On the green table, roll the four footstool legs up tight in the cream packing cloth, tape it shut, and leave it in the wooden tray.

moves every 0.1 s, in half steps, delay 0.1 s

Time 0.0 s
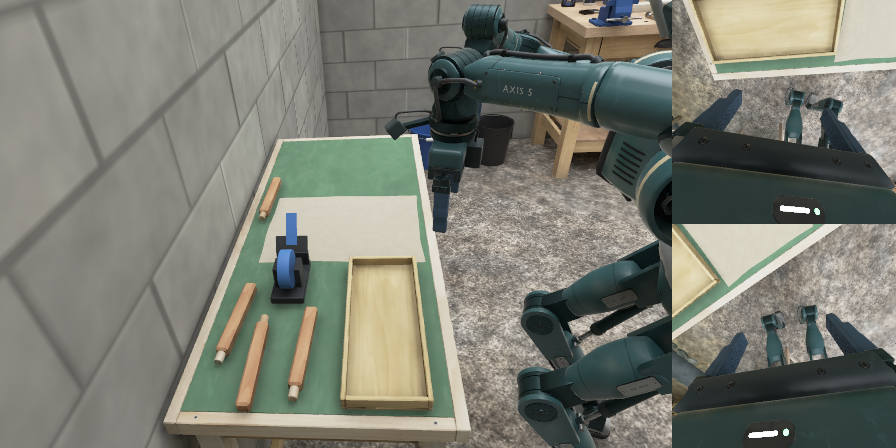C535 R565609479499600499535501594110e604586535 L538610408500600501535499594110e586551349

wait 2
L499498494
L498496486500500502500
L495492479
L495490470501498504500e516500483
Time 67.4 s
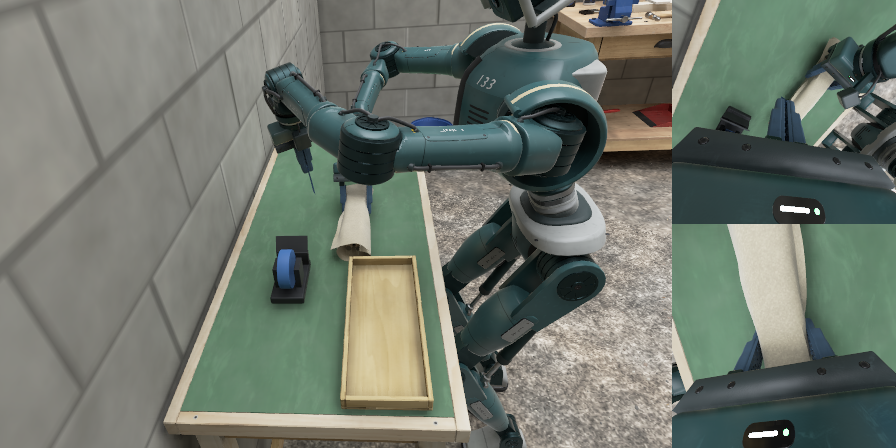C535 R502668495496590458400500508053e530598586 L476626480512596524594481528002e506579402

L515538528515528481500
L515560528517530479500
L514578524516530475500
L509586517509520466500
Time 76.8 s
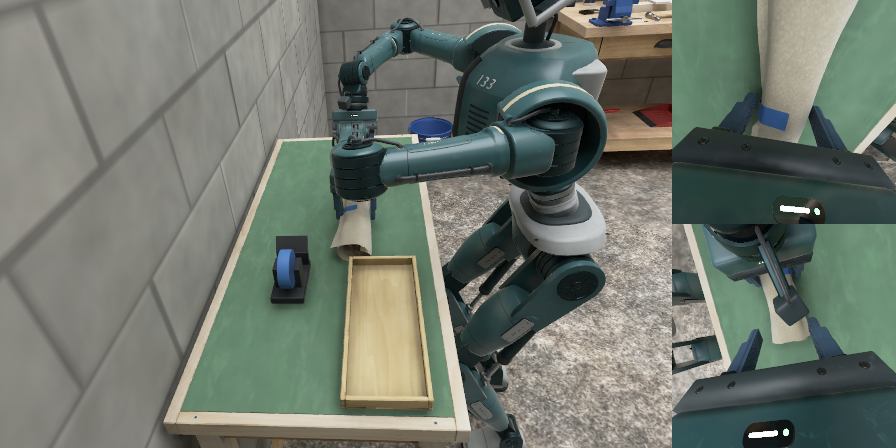C535 R503640513496590457400500508065e545586600 L502666486500600500600500491075e504594413

hold
R500502500
L500500500500500500497
L500500500500500500496
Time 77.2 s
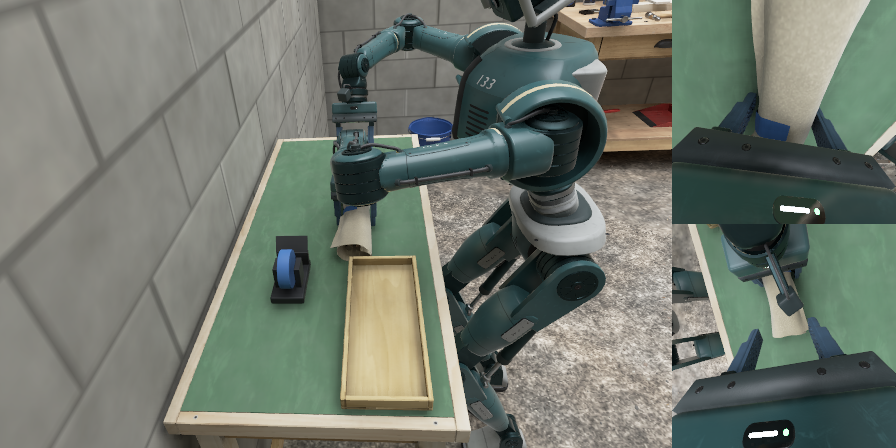C535 R503637515496590457400500508065e547584601 L502670486500600500600500491075e504596414

hold
L500500500500500500497
hold
L500500500500500500497
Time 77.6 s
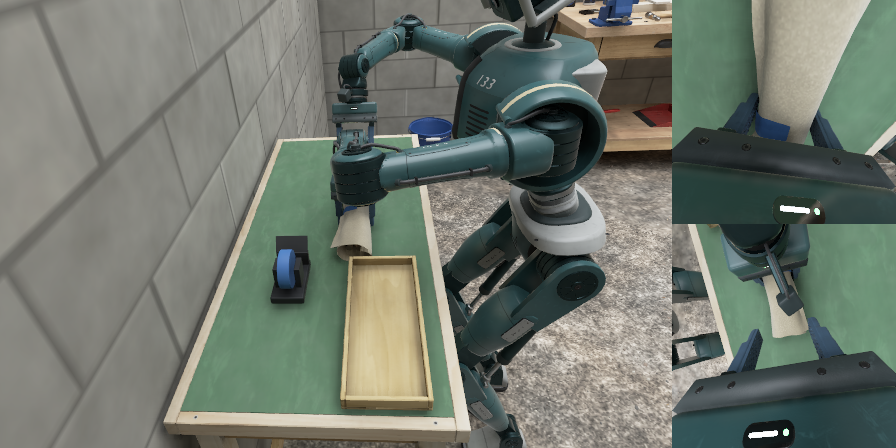C535 R503637515496590457400500508065e547584601 L502670486500600500600500491068e504596414

hold
L500500500500500500497
hold
L500500500500500500497
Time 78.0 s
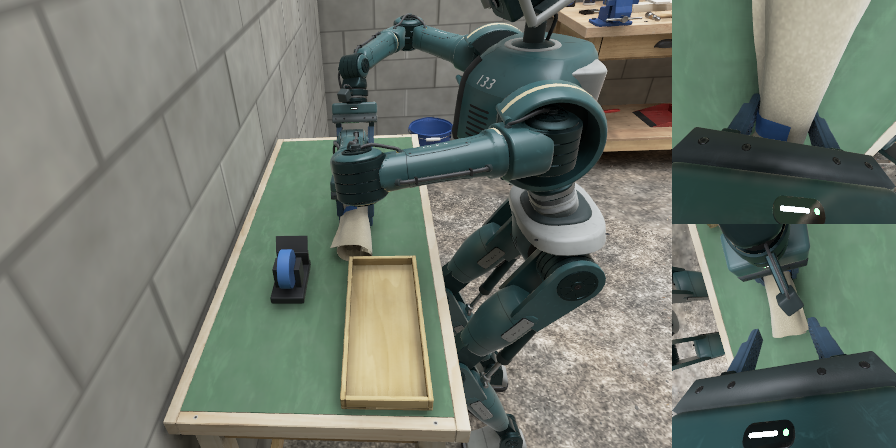C535 R503637515496590457400500508065e547584601 L502670486500600500600500491062e504596414

hold
L500500500500500500497
hold
L500500500500500500497
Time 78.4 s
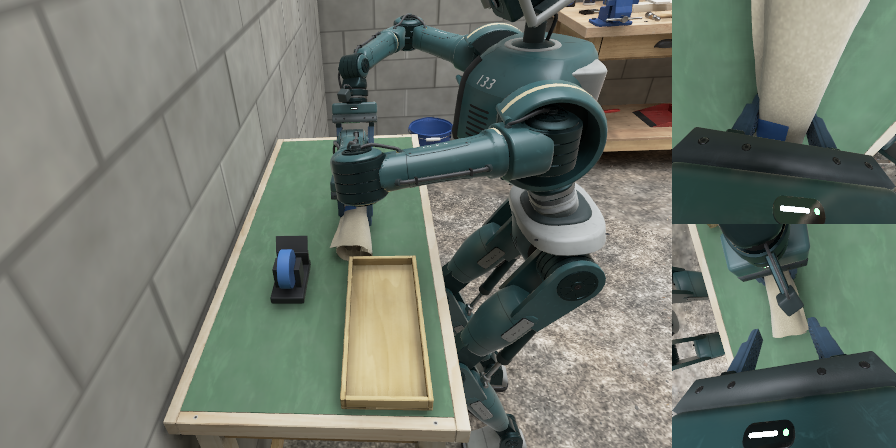C535 R503637515496590457400500508065e547584601 L502670486500600500600500491056e504596414

hold
L498500500500500500497
hold
hold
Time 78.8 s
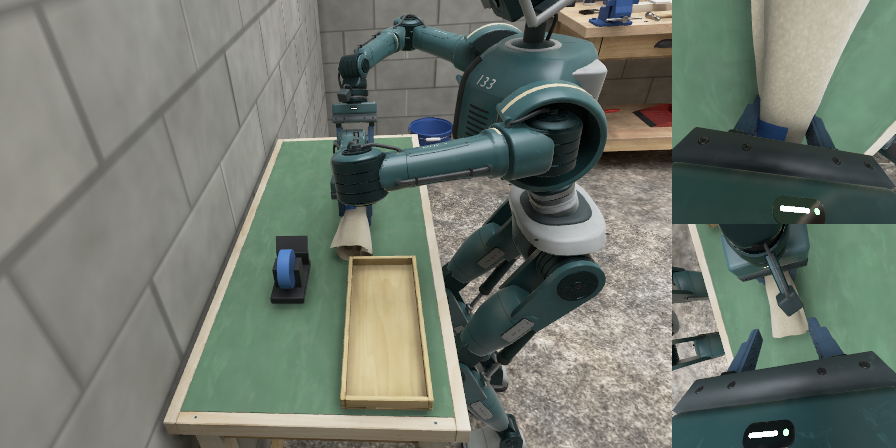C535 R503637515496590457400500508065e547584601 L502670486500600500600500491053e504596414

hold
hold
L500484500
L500468500
L500452500
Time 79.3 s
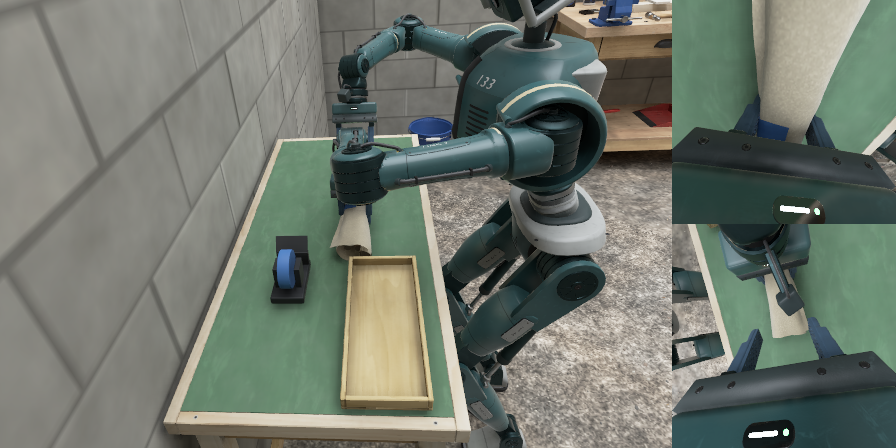C535 R503637515497590457400500508065e547584601 L501668486500600500600500491053e504595414

L501444496e498466490
L504448475e504464473
L507460452500498500500
R500500500 L509478432
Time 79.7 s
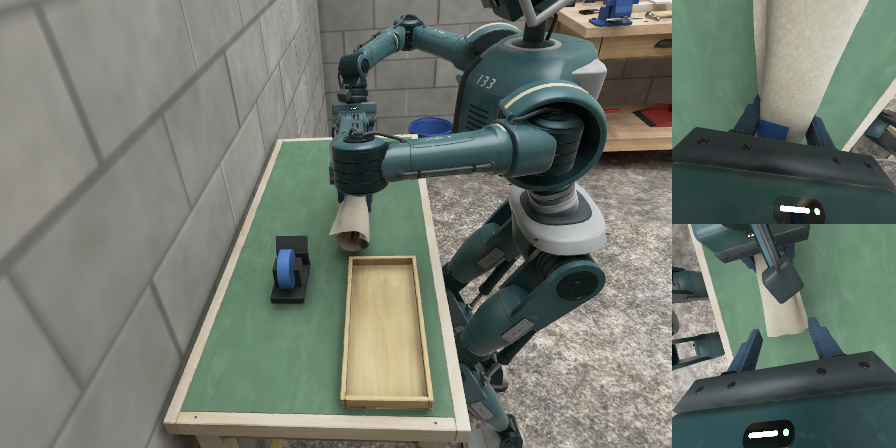C535 R503637515496590457400500508065e547584601 L502657483500600500600500491053e504589410

L511492419
L513500415
L511500413
L511500413e539490415
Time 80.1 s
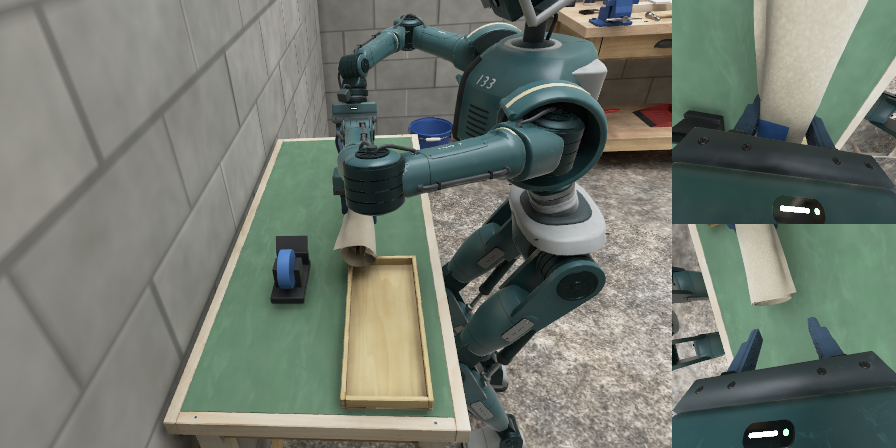C535 R503637515497590457400500508065e547584601 L504656466500600500600500492053e508587394

L513498415
L513498415500498498500
L512500413
L511500413
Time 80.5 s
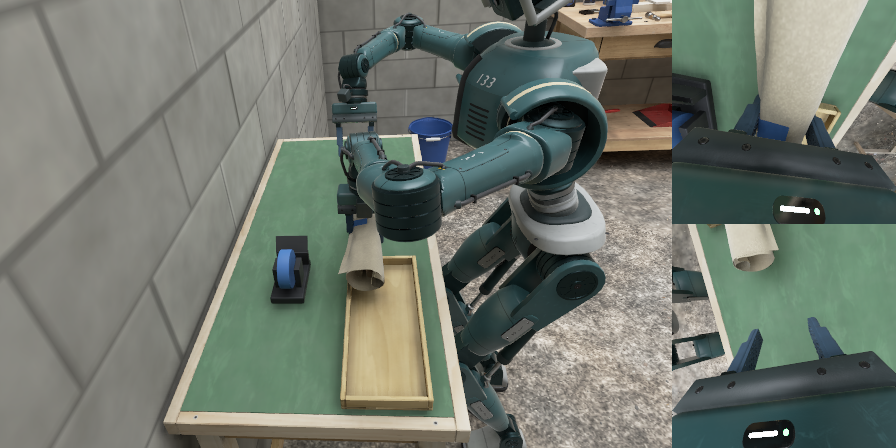C535 R503637515496590457400500508065e547584601 L506656447500600501600500493053e518586377

L511498415
L513498415
L512498413
L512500413
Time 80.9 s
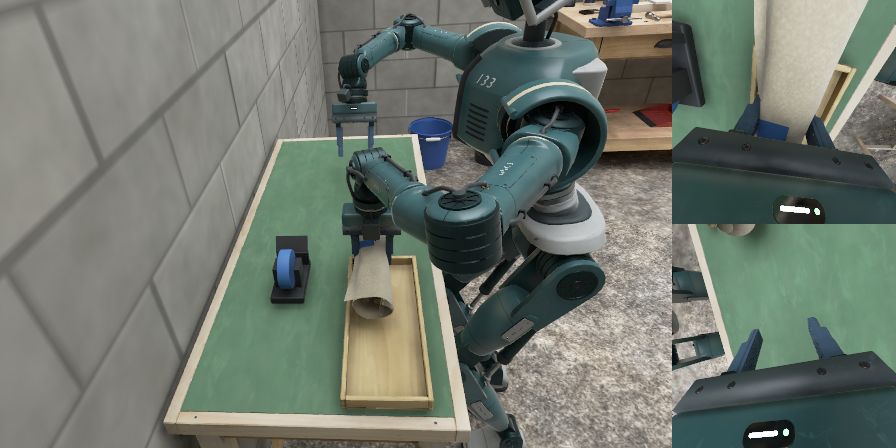C535 R503637515497590457400500508065e547584601 L509656429500600500600500493053e532587361

L511500415500498498500
L511498415
L511498419
L508498438
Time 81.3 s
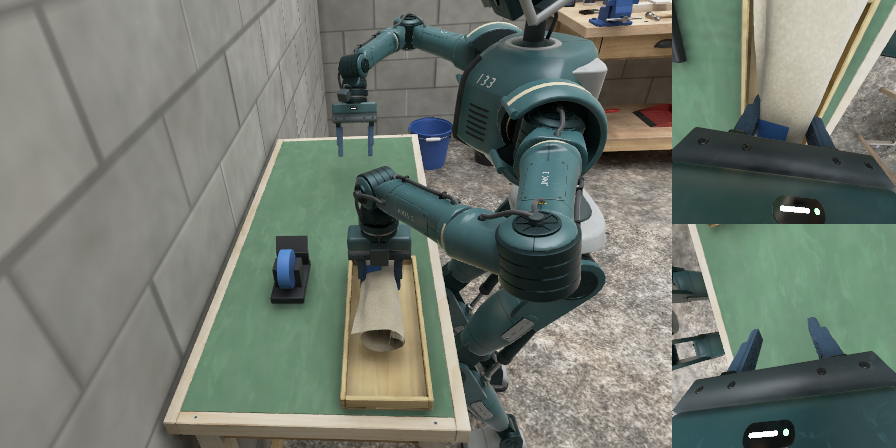C535 R503637515497590457400500508065e547584601 L511656410500600500600500494053e551589350

L505498457
L502498477
L501500492
hold
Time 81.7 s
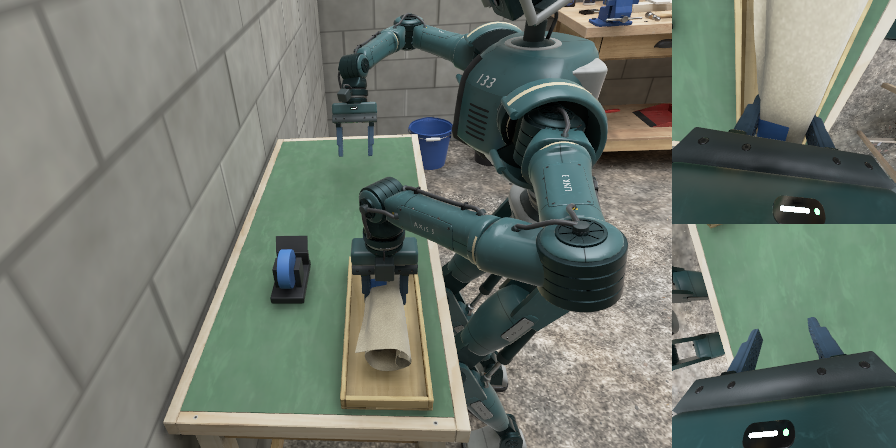C535 R503637515496590457400500508065e547584601 L512656402500600500600500494053e561589347

hold
hold
L500520500
L500542500
L502548500
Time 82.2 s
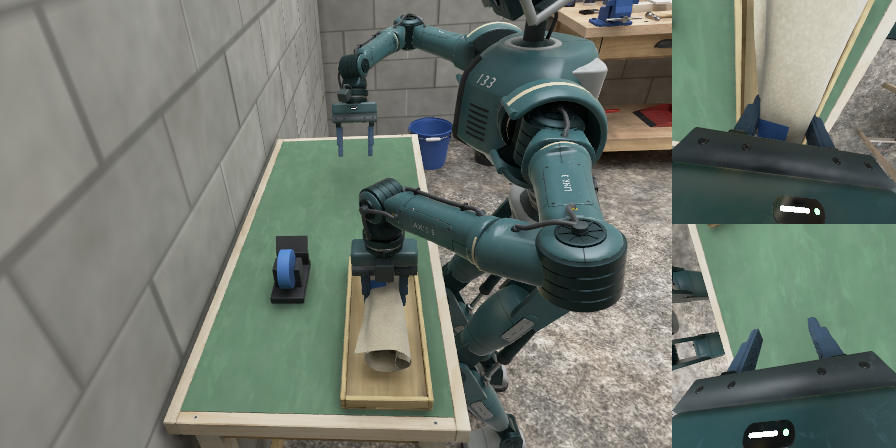C535 R503637515496590457400500508065e547584601 L512657402500600500600500494053e561590347

L500538502
L500530502
L500522500
L500512500
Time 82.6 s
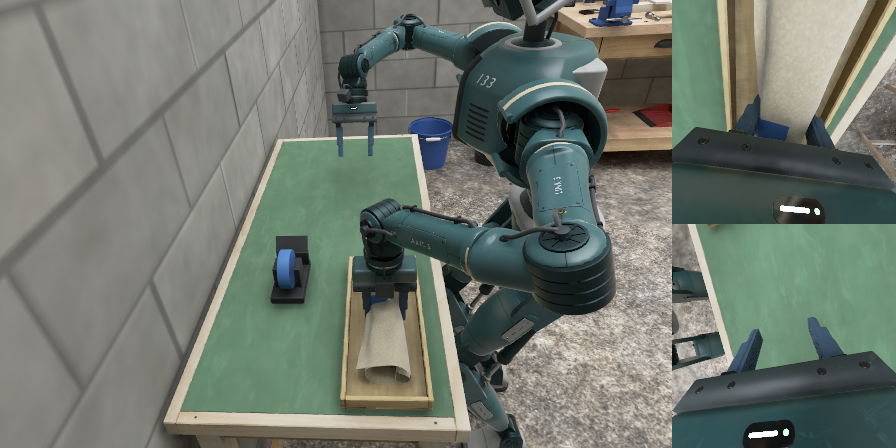C535 R503637515496590458400500508065e547584601 L512666402500600500600500494053e559591347

L500504500
hold
hold
L502502500500500500520
hold
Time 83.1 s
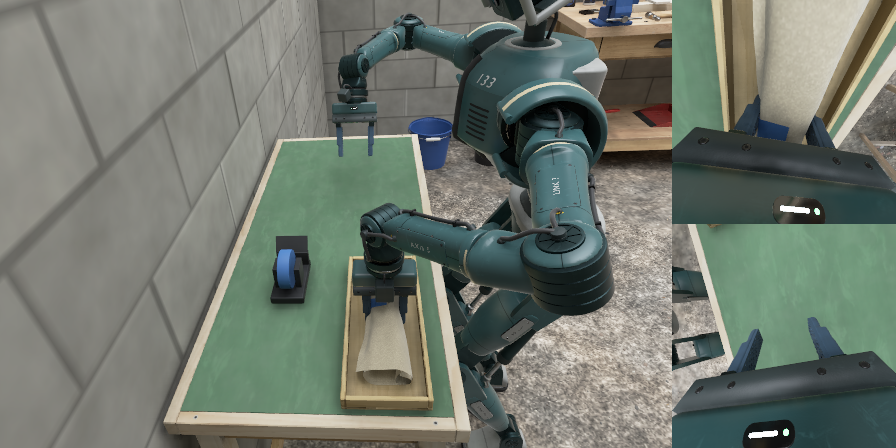C535 R503637515496590457400500508065e547584601 L512668402500600500600500494053e558592347

L500500500
hold
hold
L500482500
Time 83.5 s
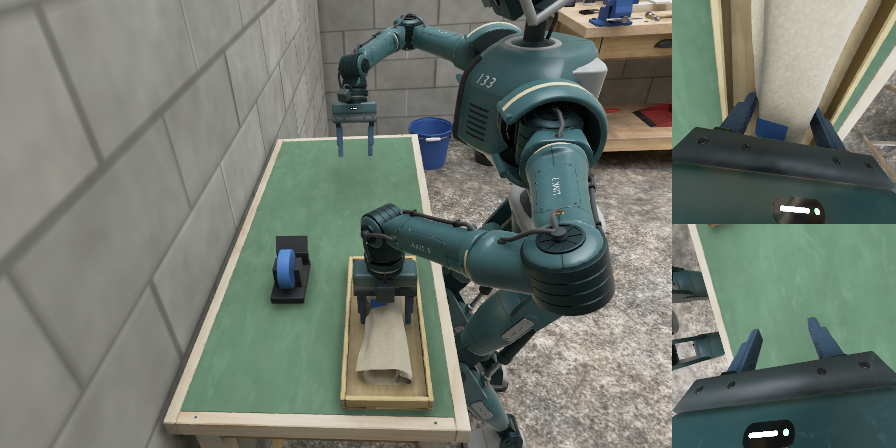C535 R503637515496590457400500508065e547584601 L512668402500600500600500494073e559592347

L500456500
L500438500
L500434500
L504430499
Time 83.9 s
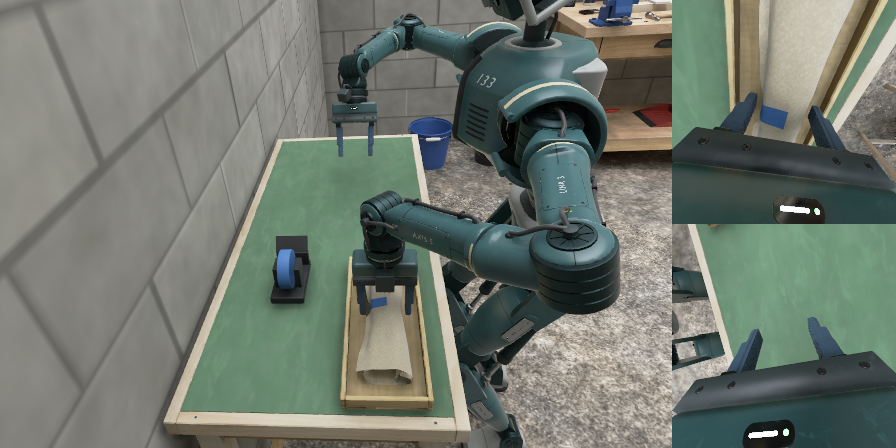C535 R503637515496590457400500508065e547584601 L512660402500600500600500494073e561590347

L508426499
L514420500
L518414499
L518420499
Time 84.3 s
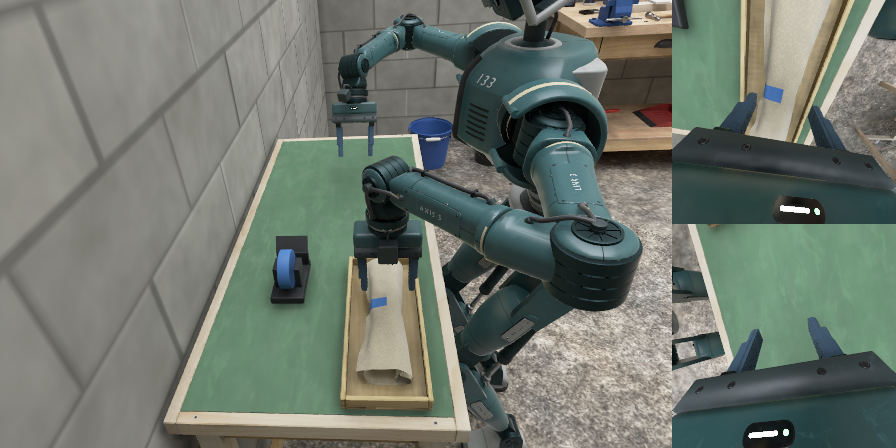C535 R503637515496590457400500508065e547584601 L514644402499600500600501494073e564589346

L516440499
L510464498
L504486499
hold
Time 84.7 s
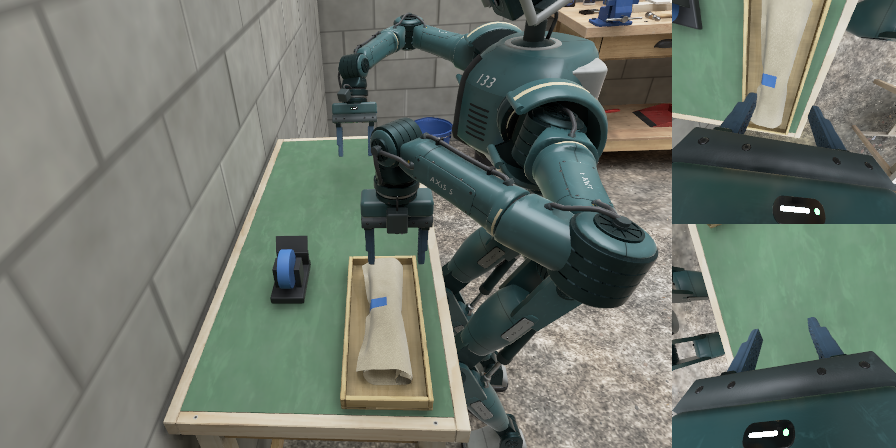C535 R503637515496590457400500508065e547584601 L517631402499600500600500494073e566587346

hold
hold
hold
hold
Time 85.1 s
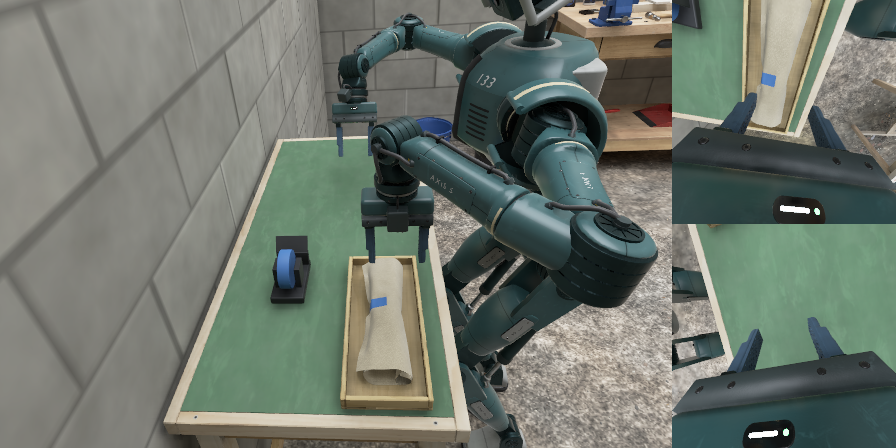C535 R503637515496590457400500508065e547584601 L517630402500600500600500494073e565587346

hold
hold
hold
hold
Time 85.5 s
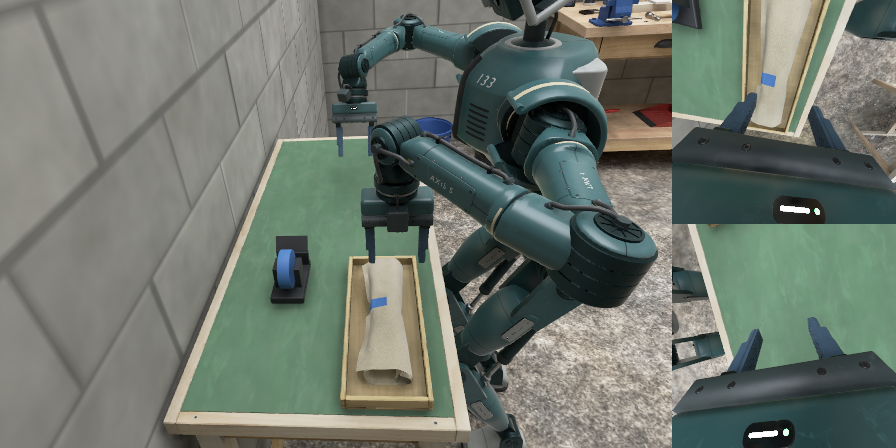C535 R503637515496590457400500508065e547584601 L517630402500600500600500494073e565587346

done
